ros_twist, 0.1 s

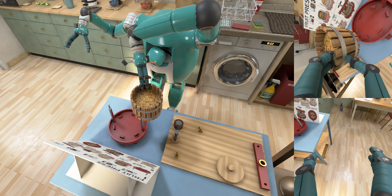R 287 -516 1064, 75 11 -65, 27 -95 16, 126, tips 0 -75 146, 12 74 147, -12 74 147. L 438 71 1084, 48 40 -78, -60 -50 -62, 10, tips 0 14 144, 12 -12 146, -12 -14 146. Base. Camera 893 357 1581, -58 -35 -73, -47 88 -5

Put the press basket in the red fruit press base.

right_twist: {linear: {x: 0.000, y: 0.000, z: 0.000}, angular: {x: 0.00, y: 0.00, z: 0.00}}
right_gripper: {position: 0.126}
right_thumb: {thumb_x: 0.000, thumb_y: 0.000, thumb_z: 0.000}
right_index: {index_x: 0.000, index_y: 0.000, index_z: 0.000}
right_middle: {middle_x: 0.000, middle_y: 0.000, middle_z: 0.000}
left_twist: {linear: {x: 0.041, y: -0.186, z: -0.011}, angular: {x: 0.15, y: -0.13, z: -0.56}}
left_gripper: {position: 0.000}
left_thumb: {thumb_x: 0.000, thumb_y: 0.000, thumb_z: 0.000}
left_index: {index_x: 0.000, index_y: 0.000, index_z: 0.000}
left_middle: {middle_x: 0.000, middle_y: 0.000, middle_z: 0.000}
cmd_vel: {linear: {x: 0.000, y: 0.000}, angular: {z: 0.00}}
